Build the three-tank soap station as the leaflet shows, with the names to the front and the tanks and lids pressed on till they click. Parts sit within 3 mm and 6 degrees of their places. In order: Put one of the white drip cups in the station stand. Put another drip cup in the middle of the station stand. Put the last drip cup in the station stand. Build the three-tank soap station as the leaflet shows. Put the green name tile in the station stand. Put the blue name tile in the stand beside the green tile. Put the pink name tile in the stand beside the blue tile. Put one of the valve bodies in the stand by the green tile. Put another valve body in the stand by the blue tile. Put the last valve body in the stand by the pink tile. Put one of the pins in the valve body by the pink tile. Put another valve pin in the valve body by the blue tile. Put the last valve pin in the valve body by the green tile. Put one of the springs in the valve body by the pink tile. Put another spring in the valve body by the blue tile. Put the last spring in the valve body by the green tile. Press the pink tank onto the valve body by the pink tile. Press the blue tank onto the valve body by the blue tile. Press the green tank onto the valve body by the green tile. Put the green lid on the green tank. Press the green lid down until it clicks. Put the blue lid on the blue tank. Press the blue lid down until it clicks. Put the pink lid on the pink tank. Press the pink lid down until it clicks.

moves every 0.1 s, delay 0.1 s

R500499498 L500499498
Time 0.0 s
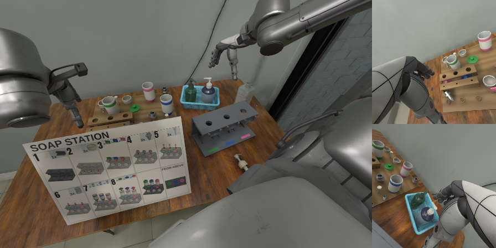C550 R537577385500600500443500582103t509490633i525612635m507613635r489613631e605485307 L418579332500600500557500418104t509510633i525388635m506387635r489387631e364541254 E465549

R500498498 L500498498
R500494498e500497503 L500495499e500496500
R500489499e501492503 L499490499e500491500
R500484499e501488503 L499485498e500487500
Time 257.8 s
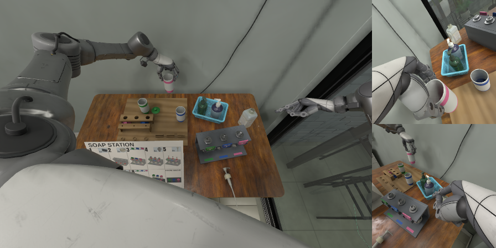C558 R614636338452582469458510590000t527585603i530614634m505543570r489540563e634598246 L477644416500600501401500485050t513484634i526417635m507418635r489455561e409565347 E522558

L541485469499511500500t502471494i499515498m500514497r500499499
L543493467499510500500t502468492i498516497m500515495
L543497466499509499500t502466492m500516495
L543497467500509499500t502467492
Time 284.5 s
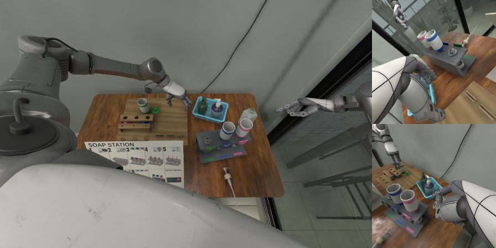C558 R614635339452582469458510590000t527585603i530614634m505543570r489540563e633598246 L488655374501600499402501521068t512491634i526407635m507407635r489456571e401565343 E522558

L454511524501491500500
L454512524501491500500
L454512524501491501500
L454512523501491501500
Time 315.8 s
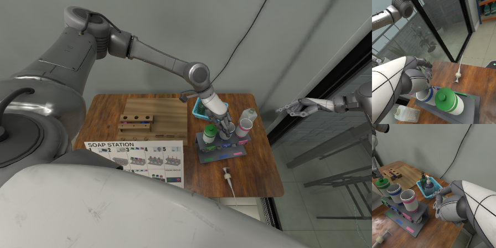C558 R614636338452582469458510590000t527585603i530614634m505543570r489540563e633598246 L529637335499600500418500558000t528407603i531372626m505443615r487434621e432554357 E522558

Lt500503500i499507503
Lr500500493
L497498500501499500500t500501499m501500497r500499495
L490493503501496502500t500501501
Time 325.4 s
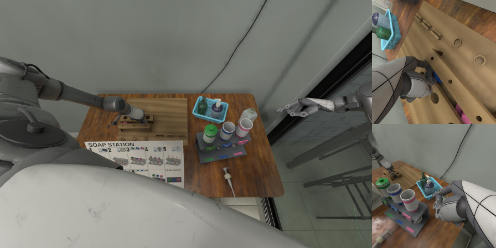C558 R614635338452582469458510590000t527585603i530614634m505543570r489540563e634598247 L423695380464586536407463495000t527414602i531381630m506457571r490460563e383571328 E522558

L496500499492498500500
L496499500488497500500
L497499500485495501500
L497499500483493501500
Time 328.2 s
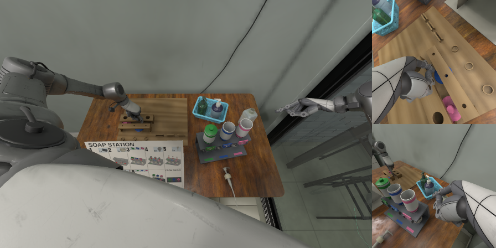C558 R614635338452582469458510590000t527585603i530614634m505543570r489540563e634598246 L416693379459591499409459496000t527414602i531382631m506457571r490460563e387573331 E522558

L501499499500500499500
hold
hold
L495497499504501502500
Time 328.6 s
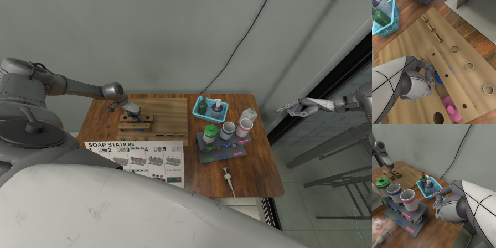C558 R614635338452582469458510590000t527585603i530614634m505543570r489540563e634598246 L416693379460592499408460496000t527414602i531382631m506457571r490460563e387573330 E522558

L490496500507503504500
L487496500507503503500
L485498499506503502500
L484500498505502501500
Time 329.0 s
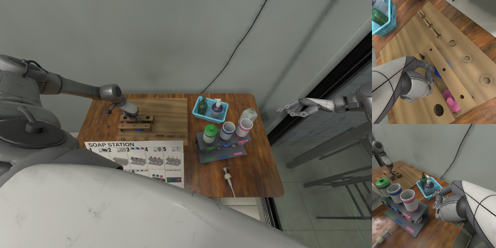C558 R614635338452582469458510590000t527585603i530614634m505543570r489540563e634598246 L411692380457590508410457496000t527414602i531382631m506457571r490460563e384570330 E522558

L485501498506502500500
L487503498509503500500
L491504498511504500500
L496505498512504500500
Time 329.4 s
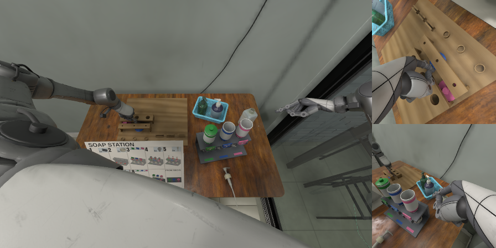C558 R614635338452582469458510590000t527585603i530614634m505543570r489540563e634598246 L406693380457588519410457495000t527414602i531382631m506457571r490460563e380570325 E522558

L497506499511503500500
L499506499508502500500
L500506499
L503503500
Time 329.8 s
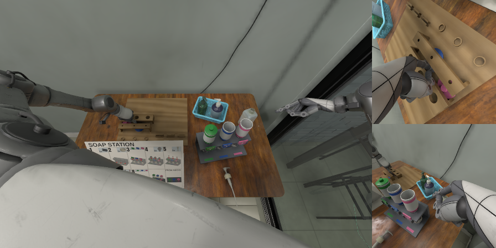C558 R614635339452582469458510590000t527585603i530614634m505543570r489540563e634598247 L405696381458585532410458492000t527414602i531382631m506457571r490460563e377573321 E522558

L505501499499499500500
L506499499495498500500
L505499500490498500500
L505499499487497500500
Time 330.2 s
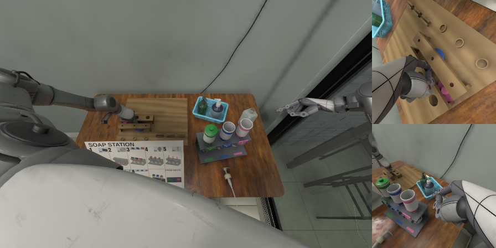C558 R614635339452582469458510590000t527585603i530614634m505543570r489540563e634598247 L406697381458586527410458493000t527414602i531382631m506457571r490460563e379574323 E522558

L507499499485495500500
L507500498484494501500
L508500499484494501500
L509500498484494501500
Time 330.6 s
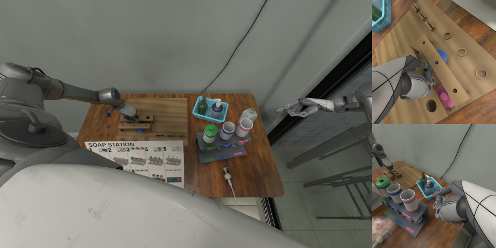C558 R614635338452582469458510590000t527585603i530614634m505543570r489540563e634598246 L409697379456590505410456496000t527414602i531382631m506457571r490460563e385575328 E522558

L509500497484494502500
L509500496485494502500
L509500497485495502500
L509500497485495503500
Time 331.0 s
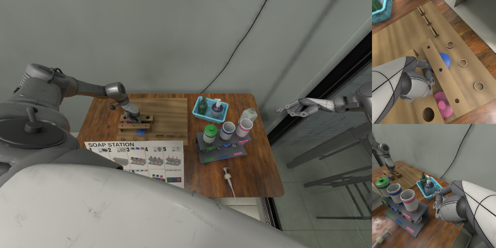C558 R614635338452582469458510590000t527585603i530614634m505543570r489540563e634598246 L412698377455587481411454499000t527414602i531382631m506457571r490460563e394580333 E522558

L509500497486496503500
L507500497488497502500
L505500498492498502500
L503499498496499501500
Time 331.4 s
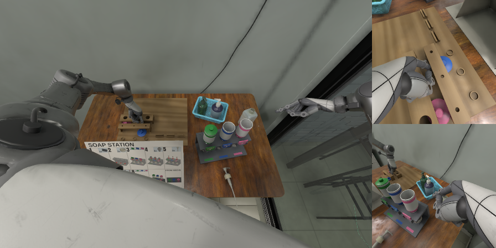C558 R614636338452582469458510590000t527585603i530614634m505543570r489540563e634598246 L415698376454580462412452503000t527414602i531382631m506457571r490460563e406588337 E522558

L501498498499500501500
L498497498503501500500
L498494499507501499500
L498490501510502499500
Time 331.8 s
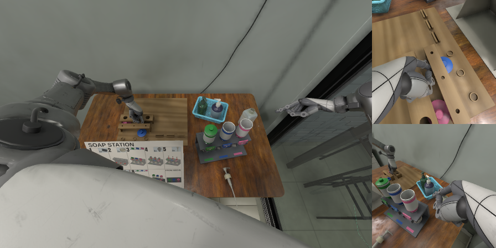C558 R614635338452582469458510590000t527585603i530614634m505543570r489540563e634598246 L415698376454580463413451503000t527414602i531381631m506457571r490460563e407589337 E522558

L499487503511503498500i501500500
L499487502513504498500
L499488500514505498500
L499487499515506497500e478476494
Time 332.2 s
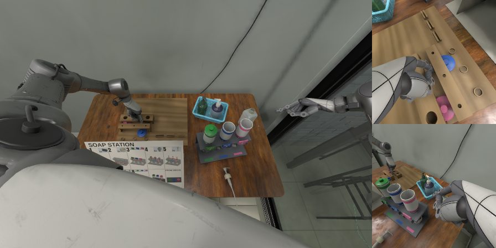C558 R614635338452582469458510590000t527585603i530614634m505543570r489540563e634598246 L415693378454586480412452499000t527414602i531381631m506457571r490460563e397579336 E522558

L500486499515505497500
L503480498511504498500
L505474497505502499500
L506473497
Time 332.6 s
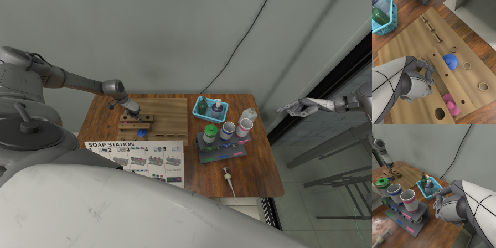C558 R614635338452582469458510590000t527585603i530614634m505543570r489540563e634598246 L416687379456590499410456497000t527414602i531381631m506457571r490460563e388567333 E522558

L506477496500500500500
L503486497
hold
hold
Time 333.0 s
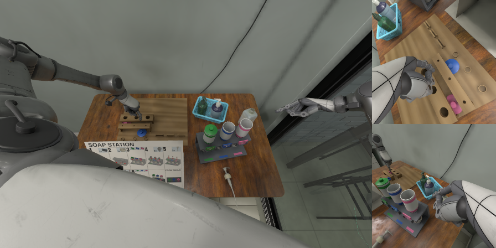C558 R614635338452582469458510590000t527585603i530614634m505543570r489540563e634598246 L417679378455590500411455497000t527414602i531381631m506457571r490460563e385559333 E522558

hold
hold
Lt498507508i497501501
Lt493527524i492503502m501499501r500499502
Lt486568534i490505503m501499504r500498504
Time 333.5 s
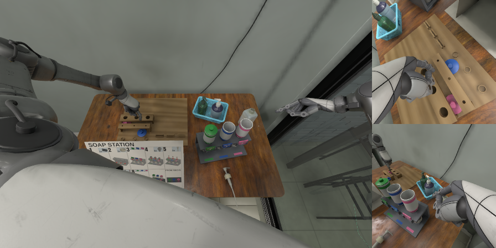C558 R614635338452582469458510590000t527585603i530614634m505543570r489540563e634598246 L417679378456590499410456497000t527415603i531381631m506457571r490460563e385559333 E522558

Lt485580525i491505503m501497507r500498506
Lt489563509i492504501m501499506r500498506
Lt494538497m500498505
Lt497518496i497501500m500498504
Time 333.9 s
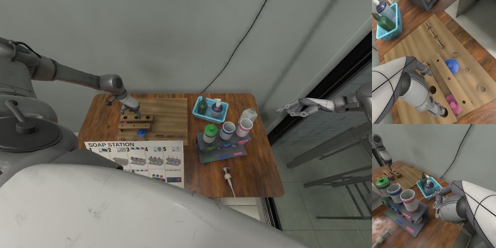C558 R614635338452582469458510590000t527585603i530614634m505543570r489540563e634598246 L417679378456590499410456497056t511493637i519387634m507455577r490458569e385559333 E522558

Lt499509498
hold
hold
hold
L501498499499504499500t500498501i500507502
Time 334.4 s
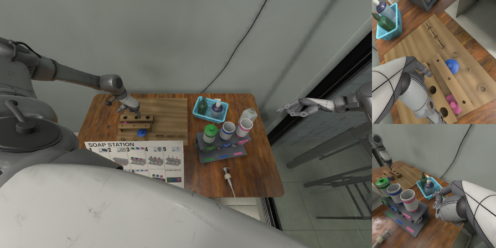C558 R614635338452582469458510590000t527585603i530614634m505543570r489540563e634598246 L417679378456590499410456497074t509510633i516388634m507453580r490457571e385559333 E522558

L501497498498509497500t501495501i500510502
L500497497497514496500t501491501i500512501
L499497497497517496500t502490501i500511500
L500497498496518496500t501493500i500509499
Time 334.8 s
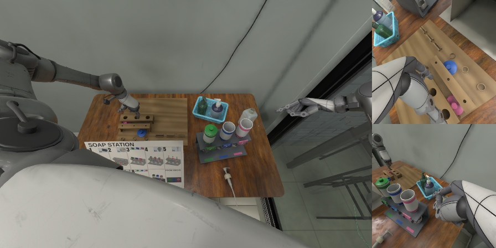C558 R614635338452582469458510590000t527585603i530614634m505543570r489540563e634598246 L417679378459591502409459509064t509506634i516398636m507453580r490457571e384561332 E522558

L501498497496518496500i500509500
L501498497496518496500t501498498i500510500
L501498496496518496500t501494499i500511500
L501498496495517497500t502491500i500511500
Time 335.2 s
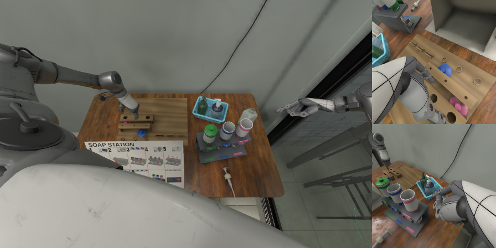C558 R614635338452582469458510590000t527585603i530614634m505543570r489540563e634598246 L418678377466594507413466536051t511498634i516410636m507453580r490457571e385563332 E522558

L502499495495518497500t502490500i500511500
L502499496496518496500t502489500i500507500
L502499495496518496500t502489500i500505500
L502499494496518496500t502491500i500504500
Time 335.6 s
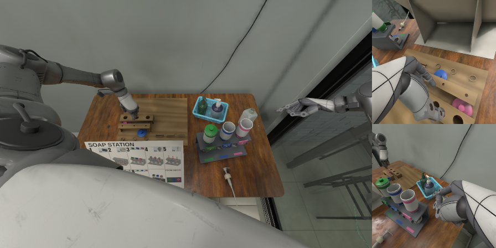C558 R614635338452582469458510590000t527585603i530614634m505543570r489540563e634598246 L418678376474596509424473559033t512487634i516423636m507453580r490457571e387566333 E522558

L502499494496518496500t501492501
L503499494496518496500t502492501
L504500494496518496500t500493499i501511498m500500499r500500499
L504501493496518496500t500499500i500501500m500501500r500500501
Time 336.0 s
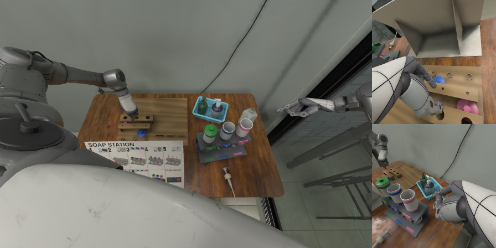C558 R614635338452582469458510590000t527585603i530614634m505543570r489540563e634598246 L420678374483598509441482579020t514476634i517426636m507453580r490457571e390568335 E522558

L503501492495518497500t500499500
L504501492495518497500r500500501
L505501493496518496500t500498500
L505501493496518496500m500499500
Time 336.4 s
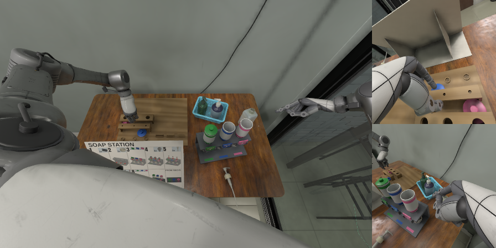C558 R614635338452582469458510590000t527585603i530614634m505543570r489540563e634598246 L421679371490599506464491593016t515473634i517428636m507453581r489457572e393570337 E522558

L505501492496518496500
L504501492496518497500
L503501493497518498500
L504501494499518499500
